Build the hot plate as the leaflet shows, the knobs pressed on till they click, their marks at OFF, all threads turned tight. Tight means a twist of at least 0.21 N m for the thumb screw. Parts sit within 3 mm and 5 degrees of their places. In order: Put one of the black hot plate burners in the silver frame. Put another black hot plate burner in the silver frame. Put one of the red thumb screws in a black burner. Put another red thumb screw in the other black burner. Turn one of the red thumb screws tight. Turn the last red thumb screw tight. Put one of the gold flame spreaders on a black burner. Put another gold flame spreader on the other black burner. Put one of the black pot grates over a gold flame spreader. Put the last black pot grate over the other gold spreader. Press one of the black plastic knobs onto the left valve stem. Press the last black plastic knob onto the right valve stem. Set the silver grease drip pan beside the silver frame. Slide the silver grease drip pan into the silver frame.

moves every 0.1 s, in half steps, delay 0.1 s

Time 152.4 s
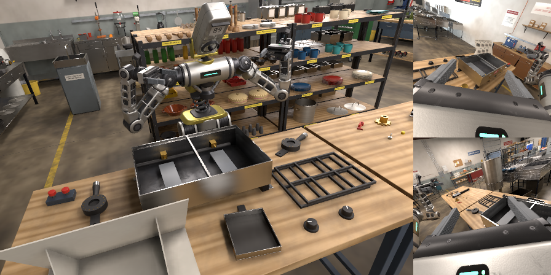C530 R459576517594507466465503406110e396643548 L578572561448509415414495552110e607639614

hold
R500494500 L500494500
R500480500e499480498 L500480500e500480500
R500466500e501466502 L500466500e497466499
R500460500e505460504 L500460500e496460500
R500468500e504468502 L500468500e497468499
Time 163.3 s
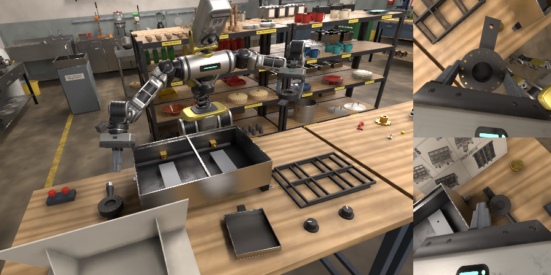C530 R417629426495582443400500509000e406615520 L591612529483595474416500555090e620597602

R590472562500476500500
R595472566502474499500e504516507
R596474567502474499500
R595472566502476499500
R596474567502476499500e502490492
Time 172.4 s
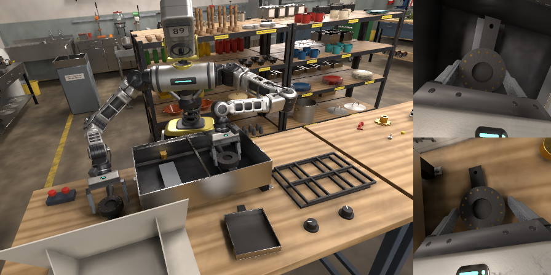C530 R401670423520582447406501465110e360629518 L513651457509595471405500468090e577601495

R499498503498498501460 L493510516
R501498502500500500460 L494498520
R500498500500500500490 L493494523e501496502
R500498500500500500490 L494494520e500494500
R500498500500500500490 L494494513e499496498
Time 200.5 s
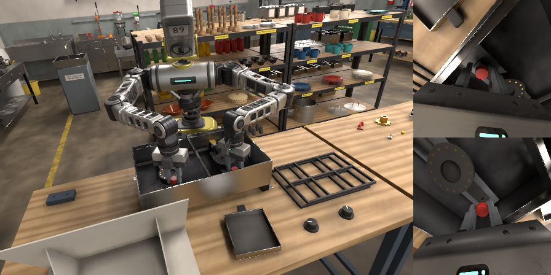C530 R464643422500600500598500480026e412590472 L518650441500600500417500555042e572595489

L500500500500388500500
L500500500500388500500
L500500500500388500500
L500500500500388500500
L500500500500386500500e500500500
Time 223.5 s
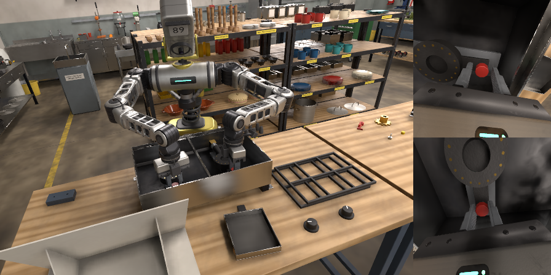C530 R464651423500600500590500544026e411592472 L518650441500600500524500403031e571599490

hold
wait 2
R501500502500548500500
R501500502500594500500
R501500502500612500500
R501500502500612500500
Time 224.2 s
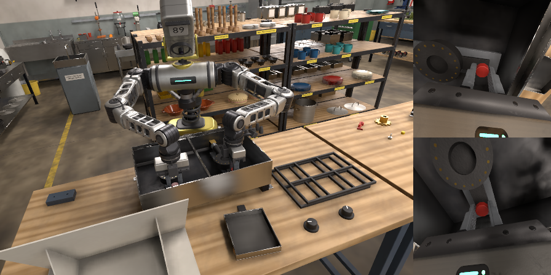C530 R464651423500600500599500512026e411592472 L518650441500600500524500403026e571599490

R501500502500612500500
R501500502500614500500
R501500502500614500500e499512503
R501500502500614500500
R501500502500614500500
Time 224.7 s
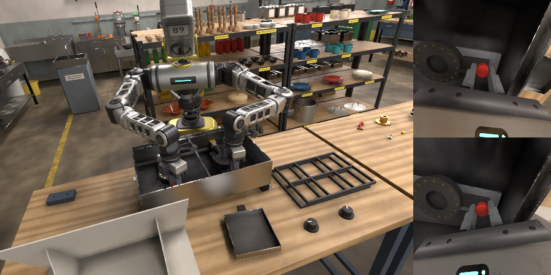C530 R464651423500600500560500420026e412594472 L518650441500600500524500403026e571599490

R501498502500614500500
R501498502500614500500
R501498502500614500500
R501498502500612500500
R501498502500612500500
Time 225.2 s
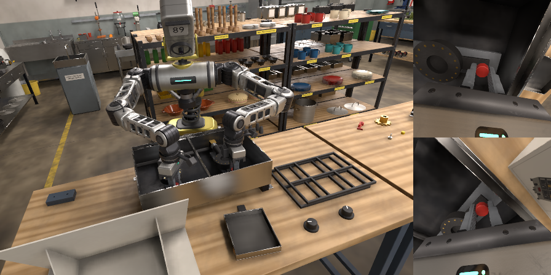C530 R464651423500600500460500408026e412595473 L518650441500600500524500403026e571599490

R501498502498614501500
R501498502498614501500
R501498502500614500500
R501498502500614500500
R501498502500614500500
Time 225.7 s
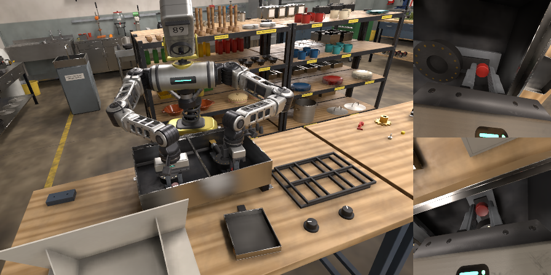C530 R464651423500600500401500488026e412596473 L518650441500600500524500403026e571599490

R501498502500612500500
R501498502500612500500
R501498502500614500500
R501498502500614500500
R501498502500614500500
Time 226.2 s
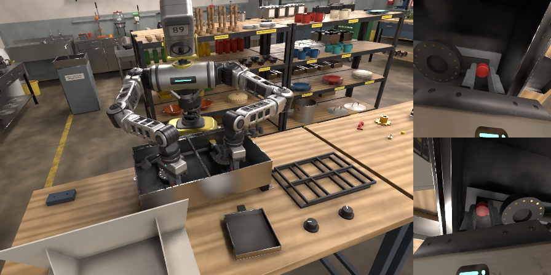C530 R464651423500600500440500580026e412597473 L518650441500600500524500403026e571599490

R501498502500614500500
R501498502500606500500
R501498502500566500500
R501498502500524500516
hold
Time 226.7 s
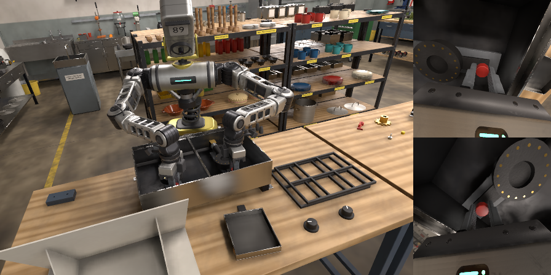C530 R464651423500600500526500596026e412599473 L518650441500600500524500403026e571599490

hold
hold
R499500498500492500500
R500500500500454500500
R500500500500412500500 L500500500500508500500
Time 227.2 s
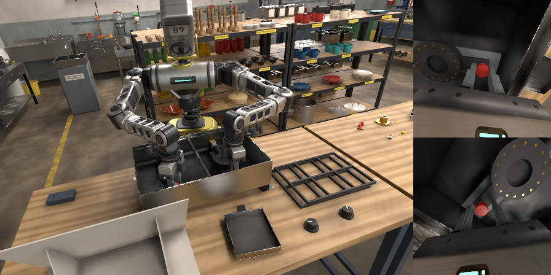C530 R464650423500600500526500597042e412599473 L518650441500600500524500403026e571599490

R500500500500392500500 L500500500500546500500
R499500498500388500500 L500500500500586500500
R500500500500386500500 L502500499500604500500
R500500500500386500500e500502500 L501500497500606500500
R500500500500388500500 L501500497500608500500
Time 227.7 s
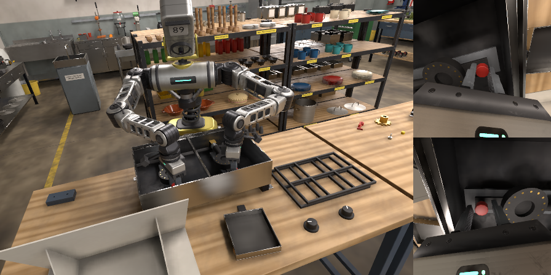C530 R464650423500600500437500578042e412597473 L518650441500600500472500404026e571598490

R502502499500388500500 L501500497500608500500e501486497
R501502497500388500500 L501500497500608500500
R499500498500386500500 L500500496498608501500
R500500500500386500500 L500500496498608501500
R500500500500388500500 L500500496498608501500
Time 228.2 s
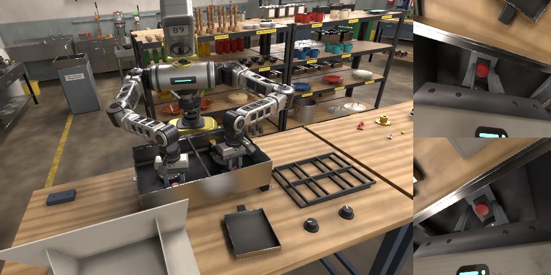C530 R464650423500600500401500485042e412596473 L518651441500600501404500472026e572596489

R499500498500388500500 L498500497498608501500
R499500498500388500500 L497498495498608501500
R499502498500388500500 L497498495498610501500
R500500500500386500500 L497498495498610501500
R499500498500386500500 L495498496499608503500
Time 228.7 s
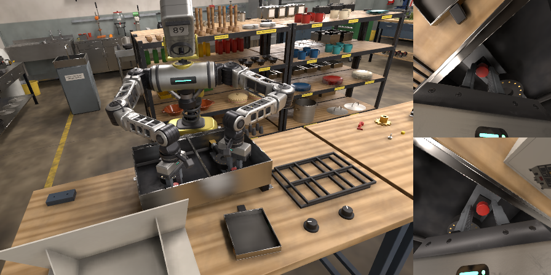C530 R464651423500600500463499407042e412595473 L519651441501600500425500566026e572595489

R500500500500388500500 L495498496499608503500
R500502500500388500500 L496498498499608503500
R500500500501386502500 L494498499499608503500
R499500498501386502500 L494498499501608502500e498488497
R500500500502388499500 L494498499501610502500
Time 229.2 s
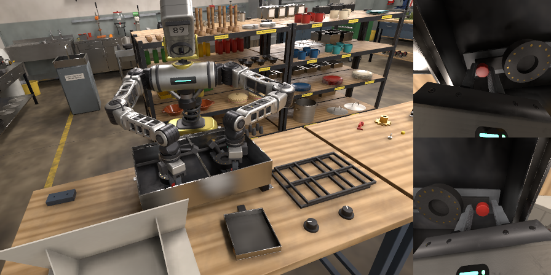C530 R464650423500600499563500422042e411593472 L519651441500600500515500599026e572594489

R500500500502388499500 L494498499500610500500
R497500499500388500500 L496498500500610500500
R500500500500388500500 L496498500501610502500
R500500500500394500500 L497498499500610500500
R500500500500432500500 L499498498498612501500
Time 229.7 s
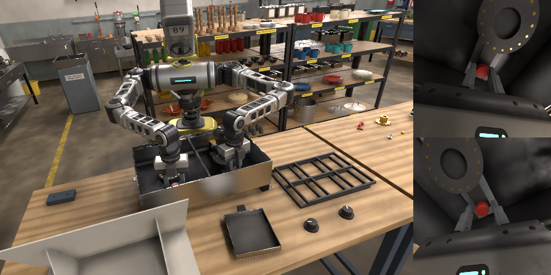C530 R464650423500600500599500515042e411592472 L518651441500600500591500542027e572592489

L497500499500604500500
L497500499500566500500
L498500501500526500500
hold
R500500500500500500460
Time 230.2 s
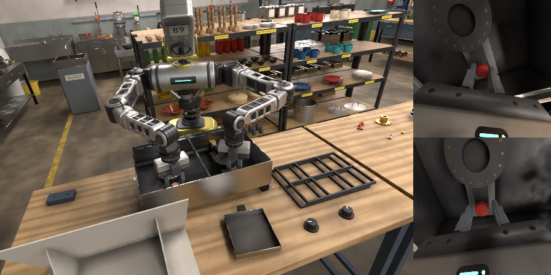C530 R464650423500600500590500543042e411592472 L518650441500600500597500475027e572592489

R500500500500500500460
R500500500500500500465
hold
hold
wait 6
R501500502500546500500 L498500501500502500516
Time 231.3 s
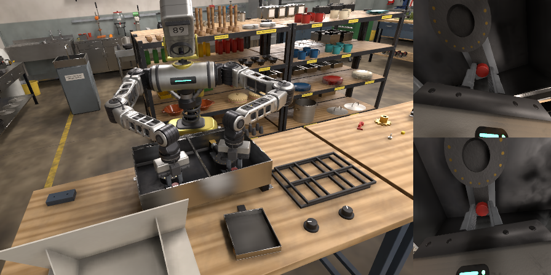C530 R464650423500600500590500543026e411592472 L518650441500600500597500474026e572592489

R501500502500592500500
R501500502500612500500
R500500500500614500500 L502494499
R500500500500612500500 L503464501501498502500
R500500500500612500500 L509430506503490501538
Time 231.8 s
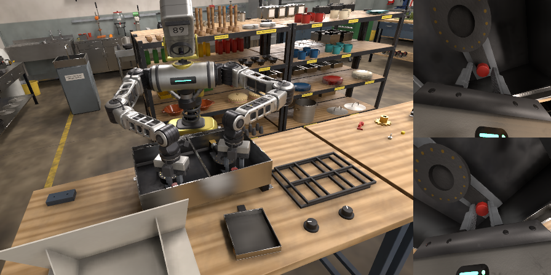C530 R464651423500600500592500460026e412593472 L518649441500600500596500473042e572592489

R500500500500614500500 L530412526506466499500
R500500500500614500500 L555412546509440499500
R500500500500612500500e500502500 L569418561512428500500e554464553
R500500500500612500500e499514503 L575430571513424501500e559470564
R499500503500614500500 L575452583514424503500
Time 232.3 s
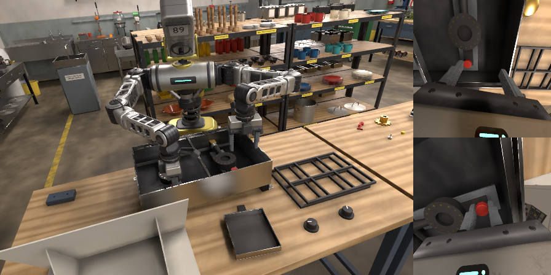C530 R464651423500600500512500401026e412593472 L530627451498600506598501517080e580583496

R499500503500614500500 L574472593513424506500
R499500503500612500500 L569488603511426507500
R499500503500612500500 L561498608511426507500
R499500503500614500500 L550514610510424508500
R499500503500614500500 L540534605509424511500
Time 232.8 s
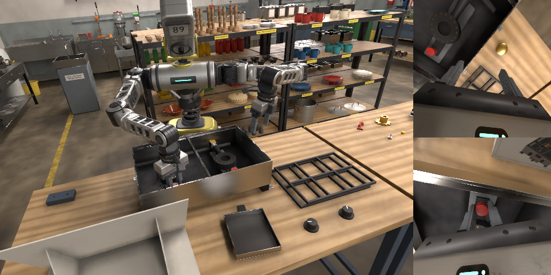C530 R464651423500600500420500440026e412596473 L548622477486598511564501576080e597583524

R499500503501612502500 L527566589507424512500
R499500503501612502500 L515592569506426513500e498506626
R500500504500612500500 L507608552503426512500e490506605
R502498503500612500500 L504610540502428511500
R502498503500614500500 L501598532499436510500
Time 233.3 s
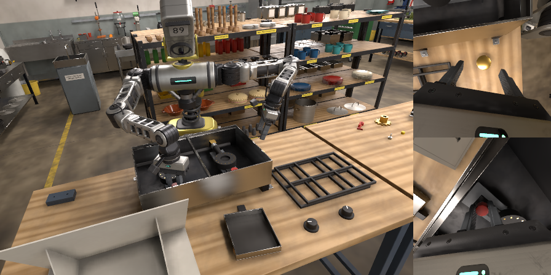C530 R464651423500600499408500539026e412597473 L553644496470596500499500600080e599584560

R502498503502614499500 L503582527498448508500
R502498503502612499500 L502546515499470506500
R502498503502612499500 L501514506498490501500
R502498503500612500500
R501498502500604500500 L500500500500500500500
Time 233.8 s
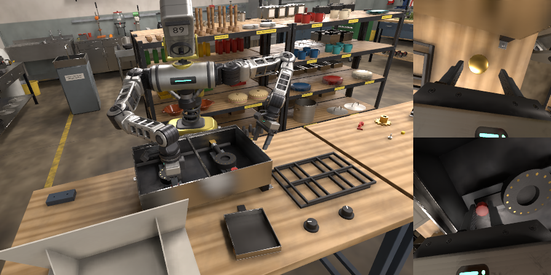C530 R464651423500600500488500599026e412599473 L554658501467594489468500595080e596582570

R501498502500566500500
R503498501500526500516
hold
hold
hold
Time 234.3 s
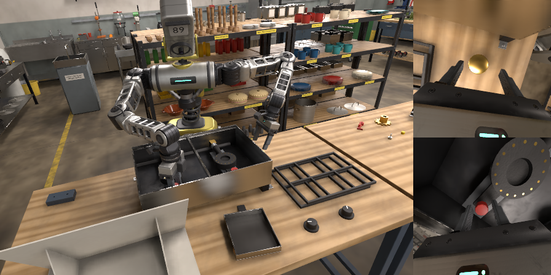C530 R464650423500600500528500596042e413600473 L554658501467594489468500595080e596582570

R498500501500492500500
R498500501500452500500
R500500500500410500500
R500500500500392500500
R500500500500388500500
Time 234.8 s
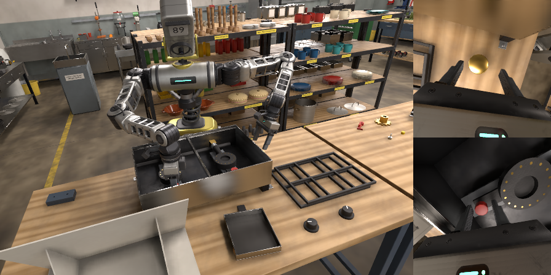C530 R464650423500600500484500599042e412599473 L554658501467594489468500595080e596582570

R500500500500388500500
R499500498500388500500
R499500498500388500500
R500500500500386500500
R500500500500386500500
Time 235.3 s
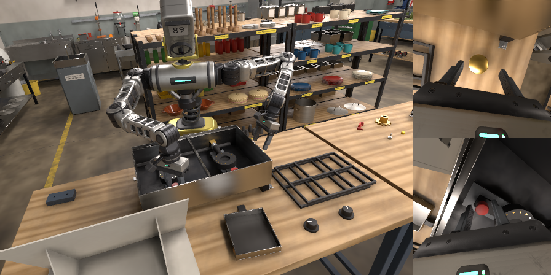C530 R464651423500600500407500537042e412597473 L554658501467594489468500595080e596582570

R500500500500388500500
R500500500500388500500
R500500500500388500500
R500500500500386500500
R500500500500386500500
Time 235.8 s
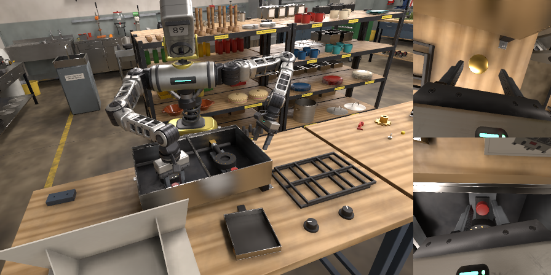C530 R464651423500600500422500438042e412595473 L554658501467594489468500595080e596582570

R500500500500388500500
R500500500500388500500
R500500500500388500500
R500500500500386500500
R500500500500386500500
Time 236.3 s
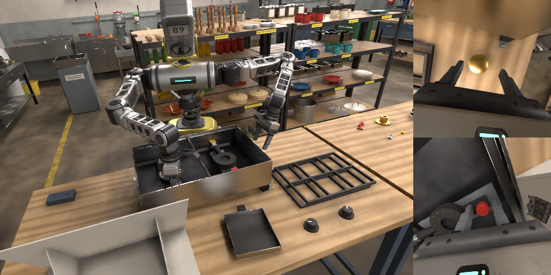C530 R464651423500600500515500401042e411594473 L554658501467594489468500595080e596582570

R500500500500388500500
R500500500500388500500
R500500500500388500500
R500500500500388500500
R500500500501386502500
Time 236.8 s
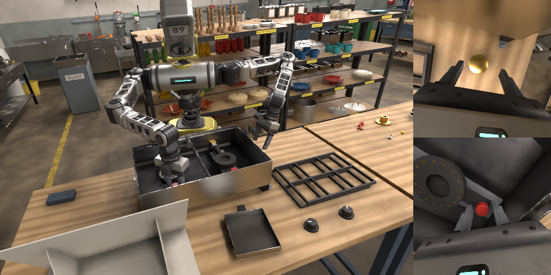C530 R464651423500600500593500463042e411593472 L554658501467594489468500595080e596582570

R500500500501386502500
R500500500500394500500
R500500500500434500500
R500500500500476500460
R500500500500496500460
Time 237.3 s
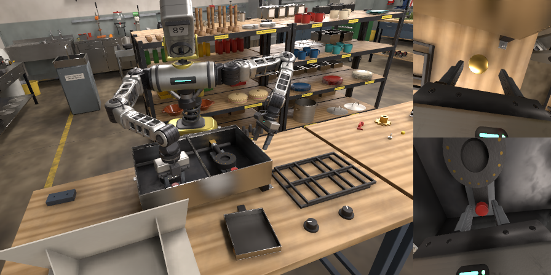C530 R464651423500600500590500543042e412592472 L554658501467594489468500595080e596582570

R500500500500500500460
hold
hold
hold
R500500500500500500471
hold
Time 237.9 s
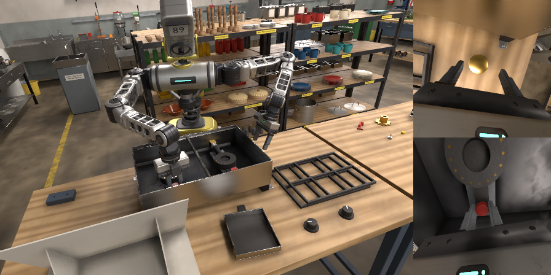C530 R464651423500600500590501544026e412592472 L554658501467594489468500595080e596582570

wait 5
R501500502500548500500 L496528490
R501500502500594500500 L491554482
R501500502500612500500 L494556487
R500500500500612500500 L498542497
R500500500499612498500 L500522500
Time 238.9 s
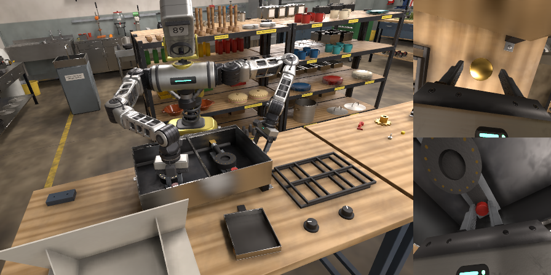C530 R464651423499600500600501491026e412592472 L553667498467594490468500595080e598583563

R500500500499614498500 L502506499499500498460
R500500500500614500500e499510503 L501500502500500500460
R500500500499614498500 L499500503500500500460
R500500500499612498500 L500500500500500500490
R500500500500612500500 L500500500500500500490
